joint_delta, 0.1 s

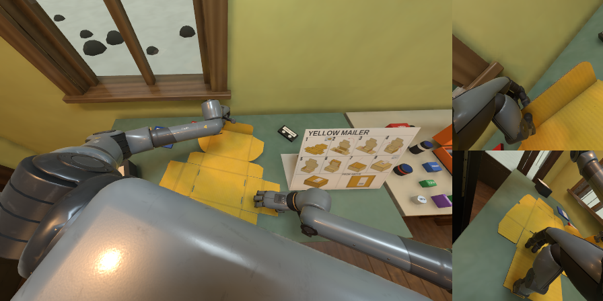R joints 32 70 -90 130 49 -26 -21, 278 -101 18, 1 0 -100, -5 100 0, 71, tips 16 3 123, 28 91 125, 6 91 124, -16 90 121. L joints 24 49 -50 98 15 -55 64, 602 221 77, 3 0 -100, -100 -8 -3, 0, tips 18 -30 108, 24 -48 106, 6 -45 72, -13 -40 63. Torso joints 740. Base. Head 21 60. Camera 111 22 697, 47 18 -87, 36 -93 0

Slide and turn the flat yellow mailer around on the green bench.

R544485471486555483444503t500500501i501503500m500503502r500500500 L430551533590430475572500t503479489i499514491m500500498r500500498 T499 B500500500
